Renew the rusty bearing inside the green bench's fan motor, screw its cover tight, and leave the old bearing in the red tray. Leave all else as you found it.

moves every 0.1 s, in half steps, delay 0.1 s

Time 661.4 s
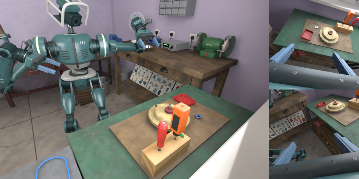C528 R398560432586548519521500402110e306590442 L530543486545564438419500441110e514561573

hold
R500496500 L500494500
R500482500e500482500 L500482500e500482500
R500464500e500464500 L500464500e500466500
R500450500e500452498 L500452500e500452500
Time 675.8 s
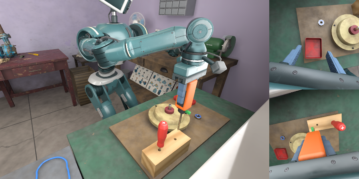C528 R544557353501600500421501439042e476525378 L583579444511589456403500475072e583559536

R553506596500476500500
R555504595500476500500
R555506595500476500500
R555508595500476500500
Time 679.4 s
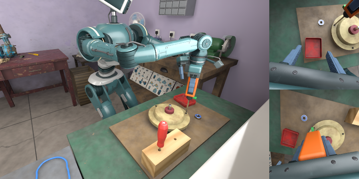C528 R569573398502600499450500413042e495532391 L583579444511589456403500475072e583559536

hold
hold
hold
R500522498
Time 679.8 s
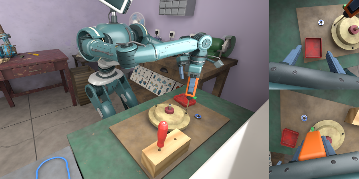C528 R569573398502600499450500413042e495531391 L583579444511589456403500475072e583559536

hold
hold
hold
hold
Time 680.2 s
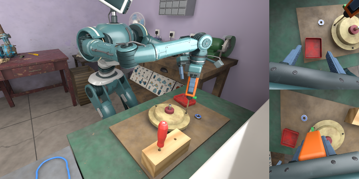C528 R569573398502600499450500413042e495531391 L583579444511589456403500475072e583559536

hold
hold
hold
R500524498
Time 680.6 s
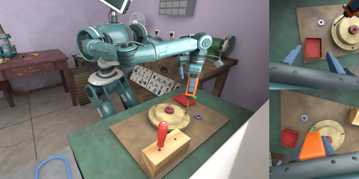C528 R569573398502600499450500413042e495531391 L583579444511589456403500475072e583559536

hold
hold
hold
hold
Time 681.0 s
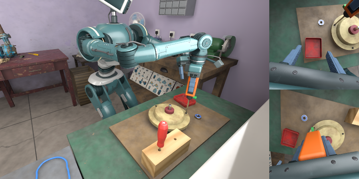C528 R569573398502600499450500413042e495531391 L583579444511589456403500475072e583559536

R500522498
hold
hold
hold
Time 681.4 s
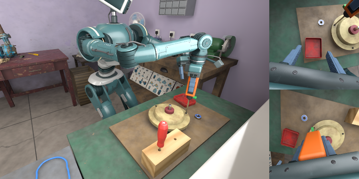C528 R569573398502600499450500413042e495531391 L583579444511589456403500475072e583559536

R500500498
R496476500
R473456511
R443448527e458476464
